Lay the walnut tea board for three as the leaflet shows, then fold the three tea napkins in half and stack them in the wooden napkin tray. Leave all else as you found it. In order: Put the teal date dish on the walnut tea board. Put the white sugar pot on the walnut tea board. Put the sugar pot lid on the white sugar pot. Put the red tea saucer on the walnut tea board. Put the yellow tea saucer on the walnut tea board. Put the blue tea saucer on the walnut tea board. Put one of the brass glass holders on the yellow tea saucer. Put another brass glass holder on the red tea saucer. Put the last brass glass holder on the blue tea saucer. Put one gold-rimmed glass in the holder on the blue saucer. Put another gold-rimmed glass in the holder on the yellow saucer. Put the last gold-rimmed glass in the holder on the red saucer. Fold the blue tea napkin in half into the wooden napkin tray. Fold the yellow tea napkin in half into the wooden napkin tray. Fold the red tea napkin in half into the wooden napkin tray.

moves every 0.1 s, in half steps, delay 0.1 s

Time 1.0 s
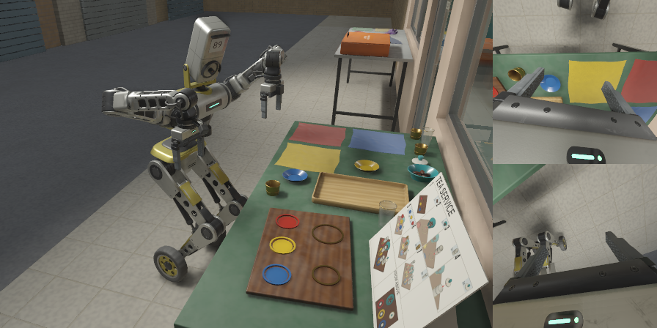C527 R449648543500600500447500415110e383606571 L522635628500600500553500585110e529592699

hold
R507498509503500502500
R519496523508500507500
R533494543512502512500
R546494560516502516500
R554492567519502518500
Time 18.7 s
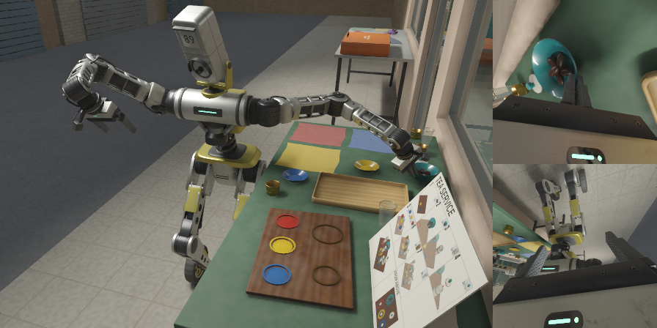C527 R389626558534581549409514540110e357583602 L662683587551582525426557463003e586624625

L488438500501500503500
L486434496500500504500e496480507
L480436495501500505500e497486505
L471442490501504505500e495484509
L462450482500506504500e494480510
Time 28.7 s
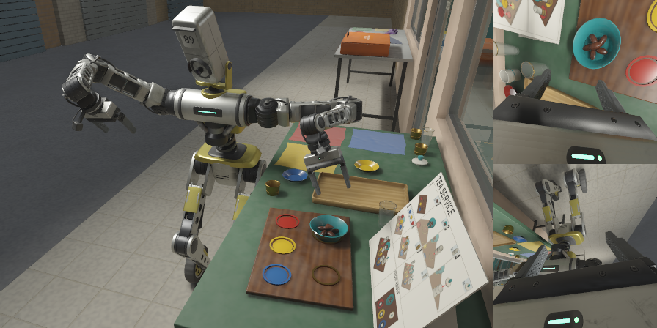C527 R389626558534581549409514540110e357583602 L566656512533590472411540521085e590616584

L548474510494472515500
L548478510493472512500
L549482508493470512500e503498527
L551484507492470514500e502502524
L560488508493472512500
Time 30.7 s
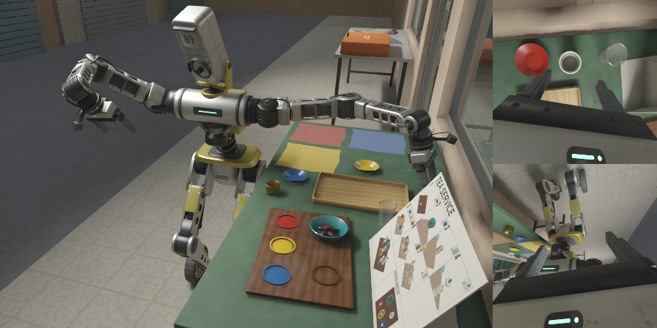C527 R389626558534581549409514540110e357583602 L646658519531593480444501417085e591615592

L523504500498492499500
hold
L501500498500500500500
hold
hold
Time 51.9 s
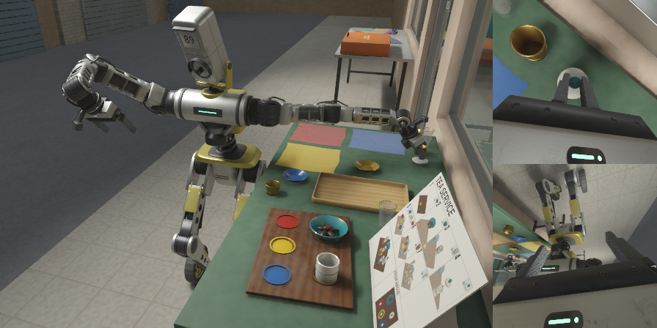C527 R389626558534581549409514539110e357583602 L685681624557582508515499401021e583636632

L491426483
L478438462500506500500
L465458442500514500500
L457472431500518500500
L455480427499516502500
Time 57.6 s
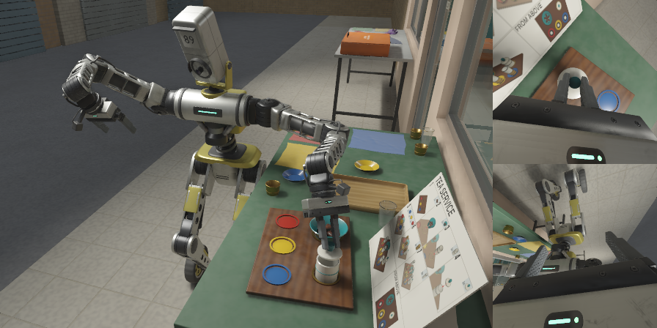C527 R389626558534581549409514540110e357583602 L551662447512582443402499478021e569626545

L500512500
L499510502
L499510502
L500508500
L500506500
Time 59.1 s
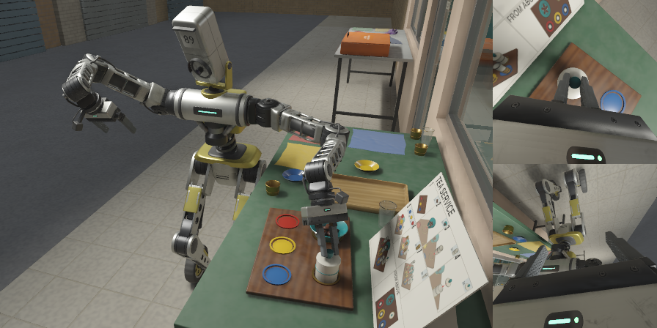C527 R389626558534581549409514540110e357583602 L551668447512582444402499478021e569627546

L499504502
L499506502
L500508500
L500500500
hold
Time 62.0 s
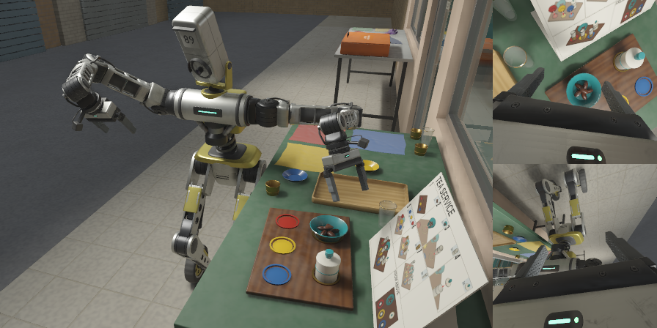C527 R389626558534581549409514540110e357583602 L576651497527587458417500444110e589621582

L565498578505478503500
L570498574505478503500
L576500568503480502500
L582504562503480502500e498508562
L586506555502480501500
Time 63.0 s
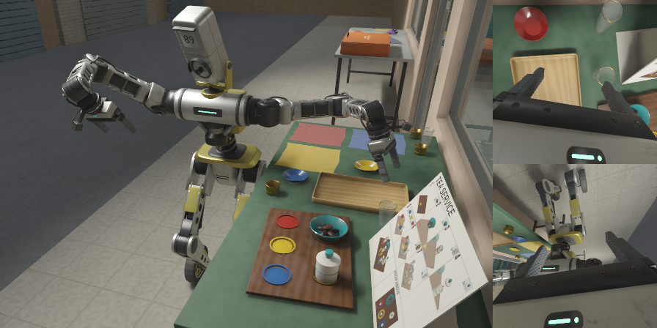C527 R389626558534581549409514540110e357583602 L619653532536590475444500417110e590622614

L589510546502480501500
L590514544502478501500
L591520538502482501500
L592524529500486500500
L590534516500490500500
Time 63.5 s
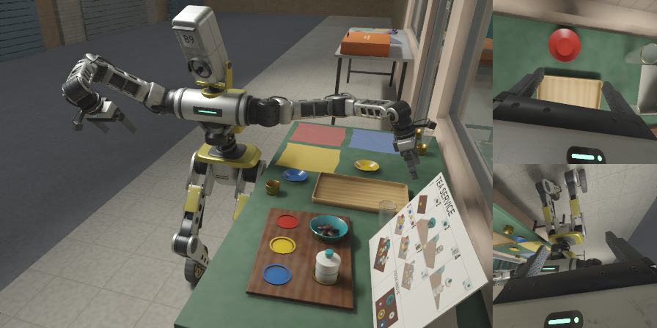C527 R389626558534581549409514540110e357583602 L644657544538591483460500408110e589623616

L584542503501492498500e510508455
L567538498501494498500e506512455
L547526495
L525512496
hold
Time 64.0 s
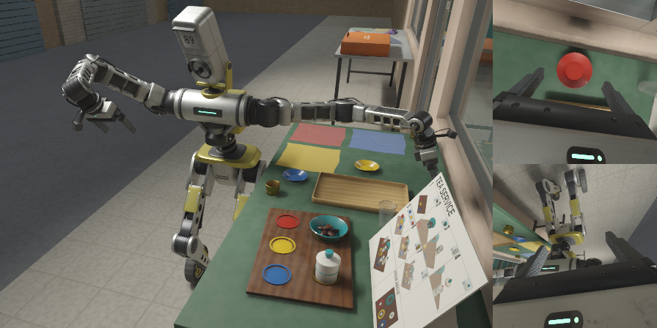C527 R389626558534581549409514540110e357583602 L663666545539591486465500406110e591624605

hold
hold
hold
L504510498500498500500
L508518495
L510526492498500499500
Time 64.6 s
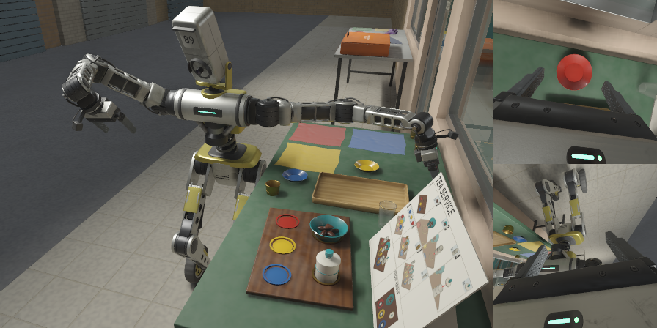C527 R389626558534581549409514540110e357583602 L663667545539591486466501406110e591624604

L511534493
L511538493
L511538493
L509538493
L505538496
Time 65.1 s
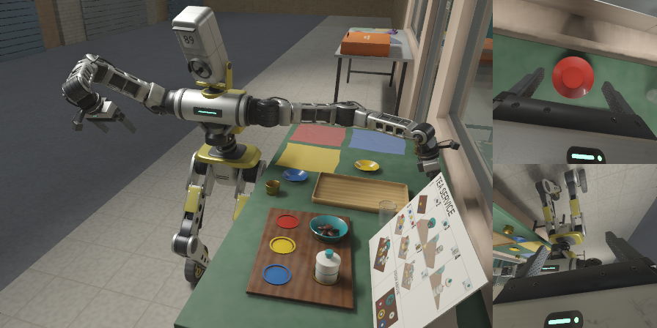C527 R389626558534581549409514540110e357583602 L666676543540591485466500406110e591626600

L504538498
L503538499
L500532500
L500522500e499512497
L500510500
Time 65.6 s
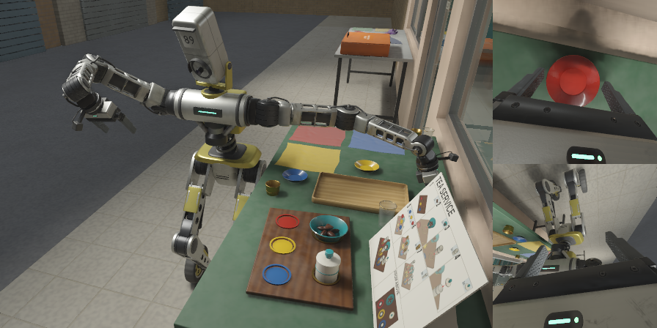C527 R389626558534581549409514540110e357583602 L667686542540591485466500406110e591628598

L500504500
hold
L499500502500498500500
hold
hold
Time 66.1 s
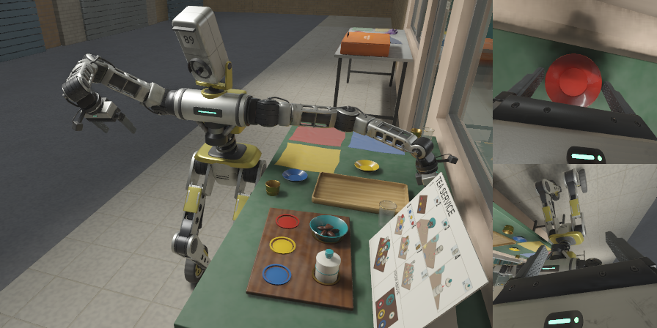C527 R389626558534581549409514540110e357583602 L667688542540591486466500406110e591629597

hold
L500500500500500500496
hold
L500500500500500500496
hold
L500500500500500500496
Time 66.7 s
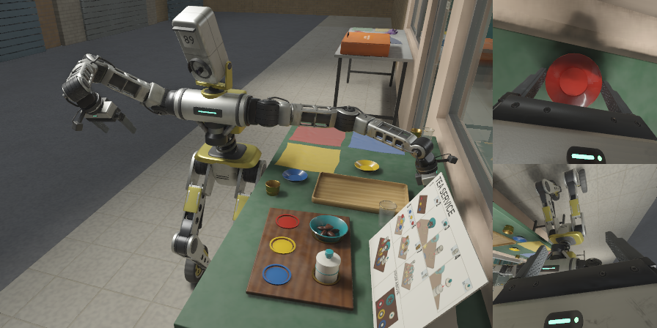C527 R389626558534581549409514540110e357583602 L667688543540591486466500406102e591629598

hold
L501500498500500500496
hold
hold
hold
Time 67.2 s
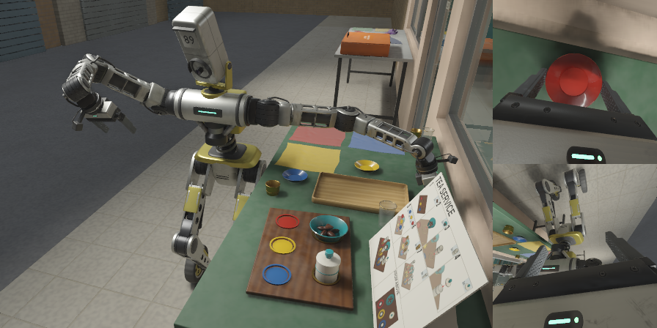C527 R389626558534581549409514540110e357583602 L667688542540591486466500406099e591629597

L497484501
L495464501
L494444503
L489432503
L476432505500502500500
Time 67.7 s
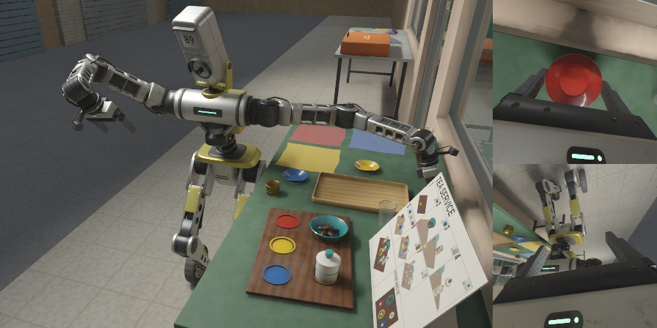C527 R389626558534581549409514540110e357583602 L666679543540591486466500406099e591627599

L463440504500504500500e496494537
L447456503500508500500
L432474504500512500500
L426488507500512500500
L423496505499512502500
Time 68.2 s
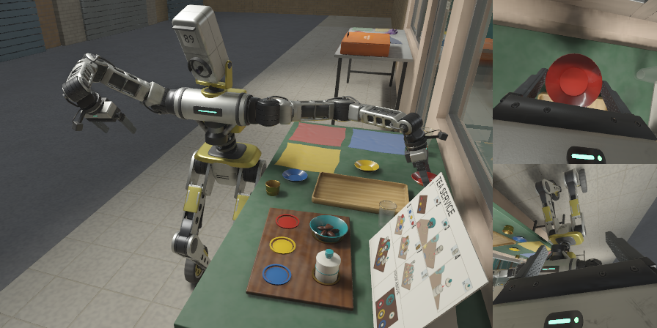C527 R389626558534581549409514539110e357582602 L652666544540590483460500408099e590625611

L424500504501512503500e489506542
L424500504502512501500e488506540
L424500504500512500500e489504535
L423500505499512502500e488506532
L423500505501514503500
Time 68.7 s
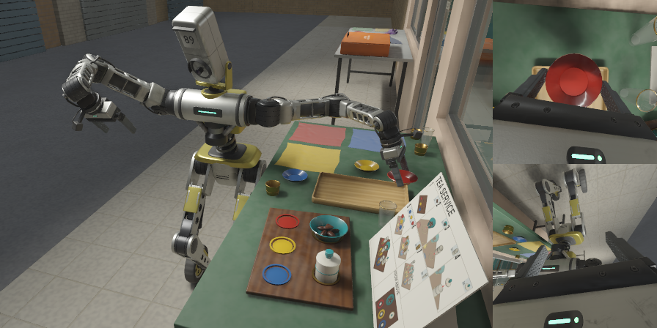C527 R389626558534581549409514540110e357583602 L631665545538590479450500413099e587625623

L422500503501514503500
L422500503499512502500
L424498504500512500500
L424498504502512501500e493504517
L423498501501512503500e495510513
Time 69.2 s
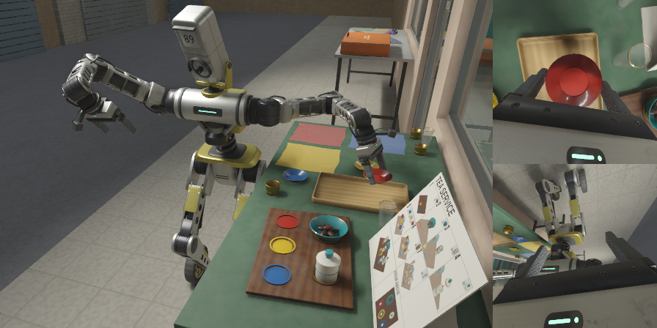C527 R389626558534581549409514540110e357583602 L610665546535590474440500420099e584625631

L425498497499512502500
L424500495500512500500
L424500487500514500500
L424500483500514500500
L426500480502518501500e514502473
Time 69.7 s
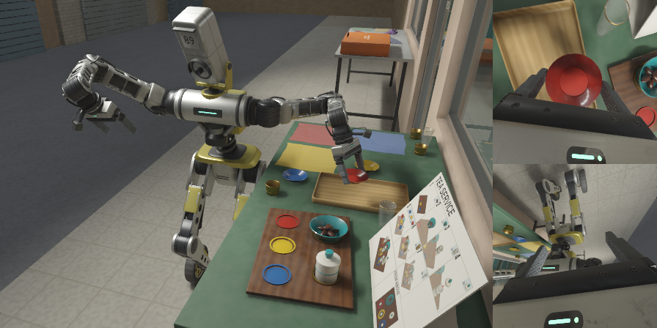C527 R389626558534581549409514540110e357583602 L589665545531590470431500428099e583626632

L426500475502522501500e516504461
L428502469500522500500
L430502465500522500500
L433502460499522502500
L434502459499522502500
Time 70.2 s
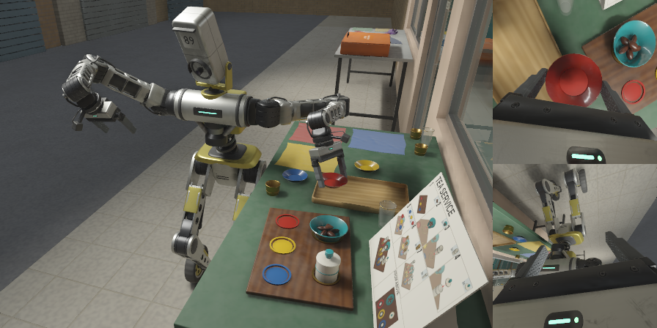C527 R389626558534581549409514540110e357583602 L569665537525590465418501443099e588625621

L435502457500522500500
L436502455500520500500
L436504455500520500500
L436502455500522500500
L436502455499522502500
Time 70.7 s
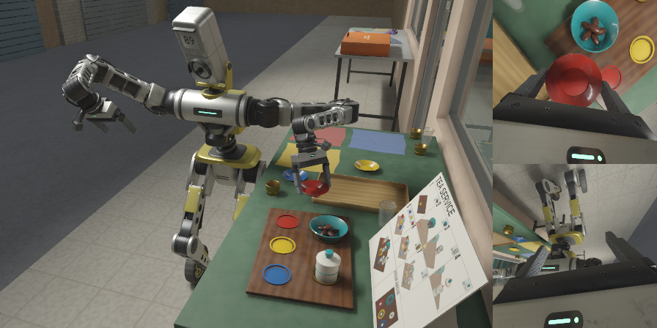C527 R389626558534581549409514539110e357583602 L551666525517591461408501461099e591623600

L436502455499522502500
L436504455500522500500
L437508458500522500500
L447526464500518500500
L462542473500512500500
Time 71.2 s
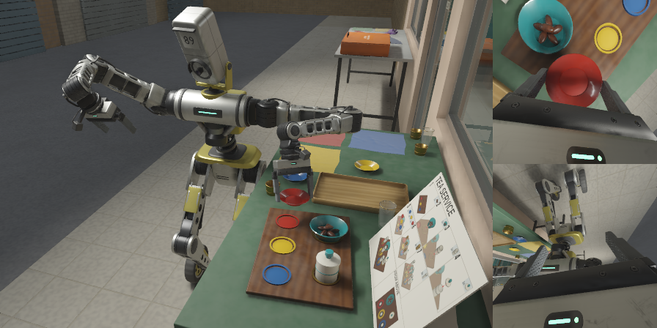C527 R389626558534581549409514539110e357583602 L533668513508591459402500481099e588623578

L479544485
L493536496499502502500
L499520502
hold
L500500500
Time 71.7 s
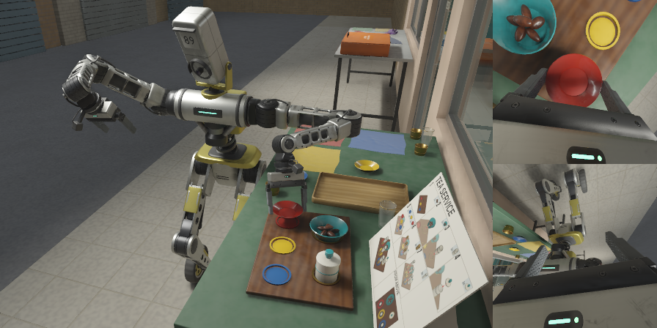C527 R389626558534581549409514540110e357583602 L529677510506591458401500485099e587624572

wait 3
L500504500
L501508498
L501512498
L501512498
L501510498
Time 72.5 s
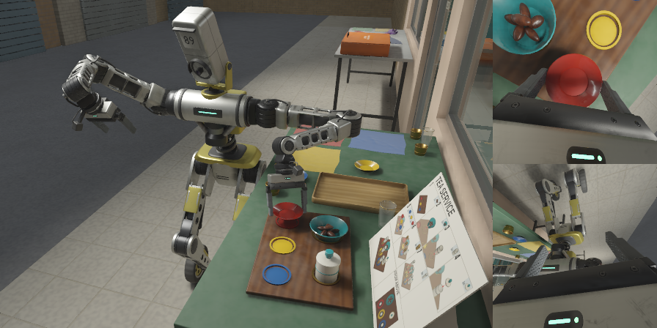C527 R389626558534581549409514540110e357583602 L530678510506591458401500484099e586624572

L501510498
L500512500
L500510500
L500508500
hold
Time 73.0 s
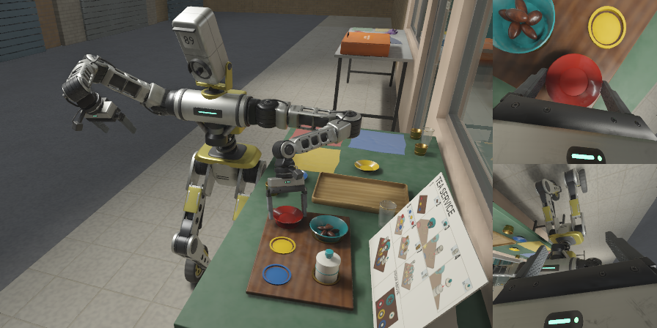C527 R389626558534581549409514540110e357583602 L530682509506591458401500485099e586625572

L500504500
L500504500
L500504500
L500504500
L500504500
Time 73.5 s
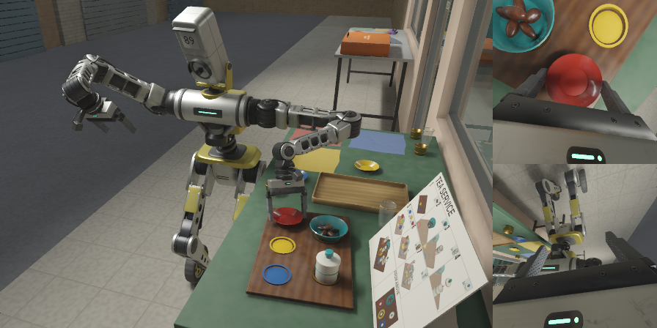C527 R389626558534581549409514540110e357583602 L530683509506591458401500484099e586625571

L500504500
L500504500
L500504500
L500504500
L500504500
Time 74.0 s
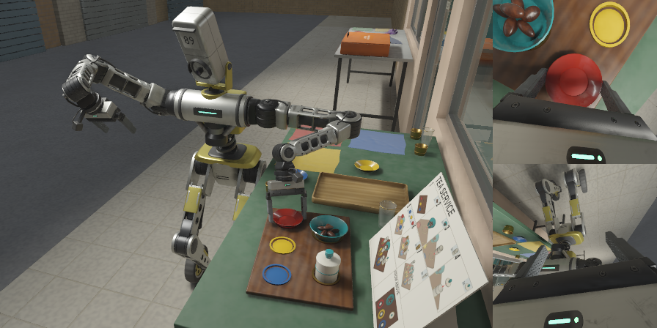C527 R389626558534581549409514540110e357583602 L530684509506591458401500484099e586625571

L500506500
L500500500
hold
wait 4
L500500500500500500511
hold
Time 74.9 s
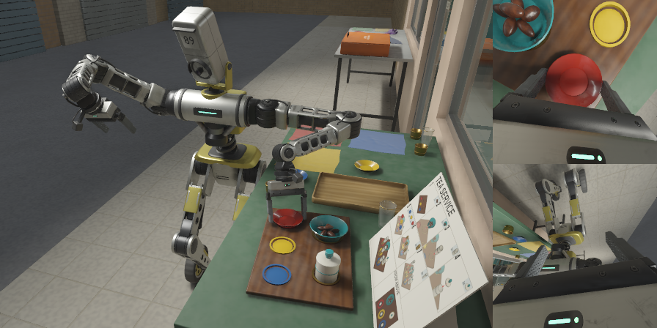C527 R389626558534581549409514540110e357583602 L530684509506591458401500484102e586625571

hold
hold
L500480500
L502456501
L515432506
L528424512500498500500
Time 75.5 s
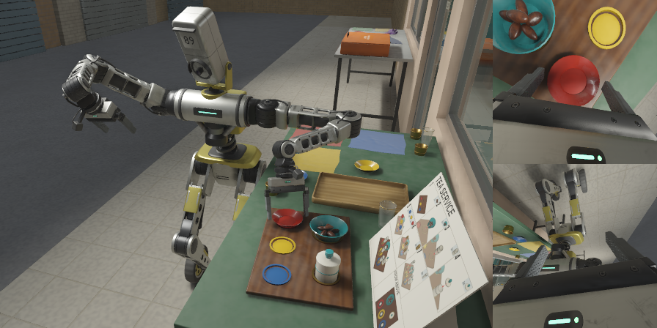C527 R389626558534581549409514540110e357583602 L530680509506591458401500485110e587625572

L538442518498488499500
L546468520498476499500
L552482522500470500500
L558488523501466498500
L565492527499466497500
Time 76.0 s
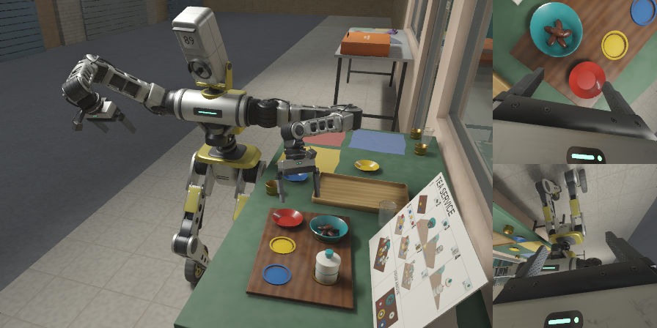C527 R389626558534581549409514540110e357583602 L541666514513590459405500470110e590622582

L571494530498466499500
L572494531498466499500e506500557
L572494531498466499500
L571494533498468499500
L569494536499468497500
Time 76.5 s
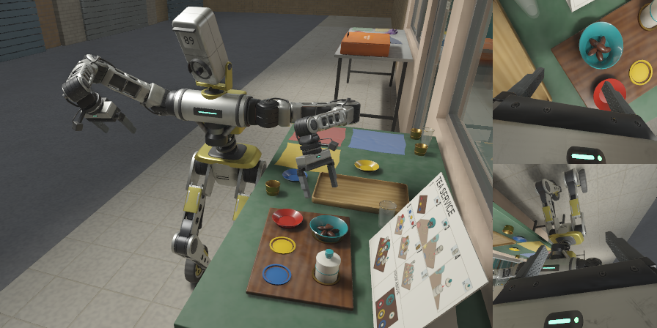C527 R389626558534581549409514540110e357583602 L560664522526590464419500441110e591621597

L567496540501466498500
L564498540500466500500
L557500541498466499500e494502545
L550500541499466497500e495506539
L546502541499468497500
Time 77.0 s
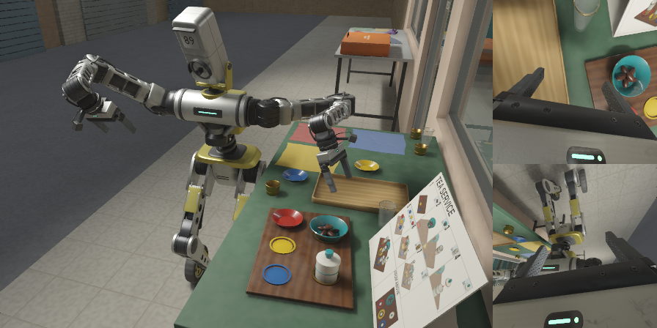C527 R389626558534581549409514540110e357583602 L578663533537589474442500418110e590620611

L543502542499468497500
L541502545499466497500
L538502546499466497500
L535504546501468498500
L535506546501468498500
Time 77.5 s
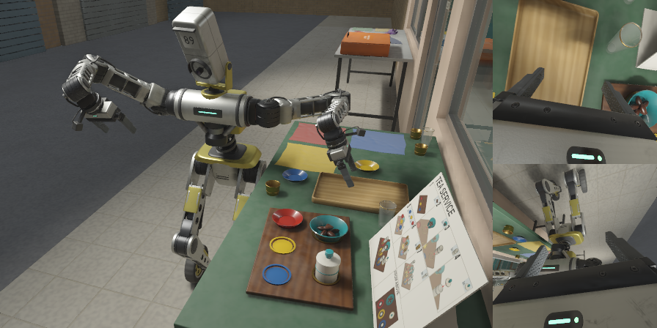C527 R389626558534581549409514540110e357583602 L590664545546588486471500404110e588620621

L534506548499466497500e490502529
L534504548499466497500e490504529
L534504548499466497500e489500526
L533504547501468498500e490502524
L526504539501474498500e492498518
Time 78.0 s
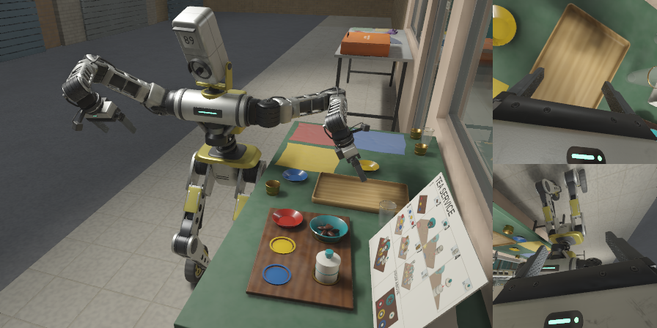C527 R389626558534581549409514540110e357583602 L599665558549587501502500400110e585619629

L519504527501482498500e494498518
L510502515501490498500
hold
L500500500500500500500
hold
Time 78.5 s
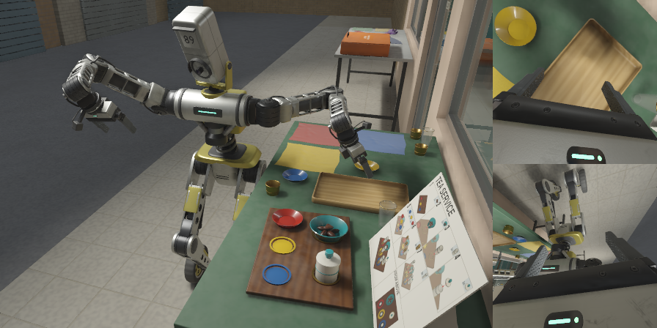C527 R389626558534581549409514539110e357583602 L604666565550586509517500402110e583619632

B499500500
B492500500
B479500500
B465500500
B453500500
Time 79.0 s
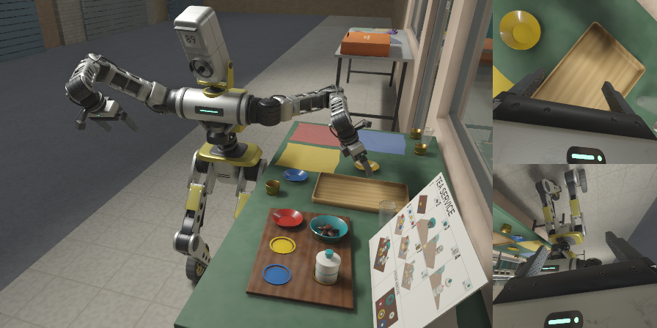C527 R391626563534580549409514540110e358583606 L605666570550586509517500401110e585619635

B445500500
B442500501
B443500501
B449500500
B458500500
